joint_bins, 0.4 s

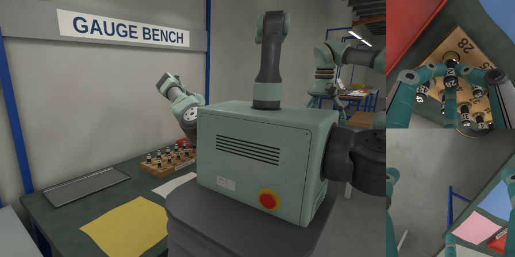R joints 116 15 -86 90 -108 124 124, 453 -21 1181, 0 0 -100, 0 100 0, 142, tips 0 -82 147, 71 41 147, -71 41 147. L joints -52 120 20 72 141 -77 91, 459 590 947, -3 3 -100, -26 -96 -2, 13, tips 0 14 146, 11 -7 146, -13 -7 147. Torso joints 375. Base. Camera -481 -213 1372, 73 63 -26, 65 -76 0

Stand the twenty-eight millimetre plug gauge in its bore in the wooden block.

128 128 128 128 128 128 128 255 128 128 128 128 128 128 128 128 128 126 128 128 129 127 130 128 23 127 128 129 129 128 129 128 128 128 128 128 128 128
